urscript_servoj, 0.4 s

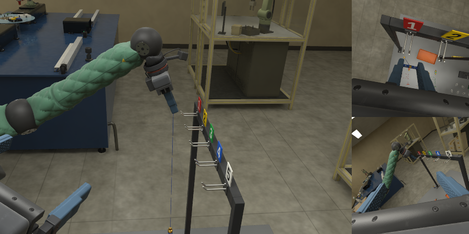R joints 31 63 51 137 -78 90 44, 383 -475 1587, 87 46 -16, 38 -85 -35, 110. L joints 87 0 -49 68 -119 103 17, 918 -192 1413, 30 -26 -92, -64 -77 0, 29. Torso joints 781. Camera 245 -825 1838, 66 61 -45, 69 -72 5
servoj([0.5442, 1.1042, 0.8935, 2.3935, -1.3614, 1.5661, 0.7618]) # right
rq_move(0) # right
servoj([1.5233, -0.0072, -0.8592, 1.1920, -2.0821, 1.8049, 0.3024]) # left
rq_move(188) # left
set_torso([0.781])

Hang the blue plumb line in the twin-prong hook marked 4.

servoj([0.5451, 1.1065, 0.8922, 2.3937, -1.3611, 1.5648, 0.7633]) # right
servoj([1.5515, 0.0169, -0.9453, 1.2945, -1.9898, 1.7902, 0.4276]) # left
rq_move(255) # left
